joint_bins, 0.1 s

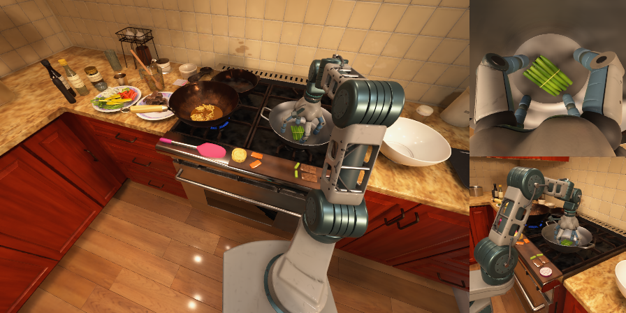R joints 35 -29 22 89 0 69 -1, 606 -141 975, 0 0 -100, 100 -10 0, 100, tips 0 -58 157, 73 0 158, 0 61 158, -67 0 158. Torso joints 563. Base. Camera 16 161 1529, 63 -2 -78, -3 -100 0

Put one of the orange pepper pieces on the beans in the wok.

128 128 128 128 128 128 128 158 128 128 128 128 128 128 128 128 128 128 128 128 128 128 128 128
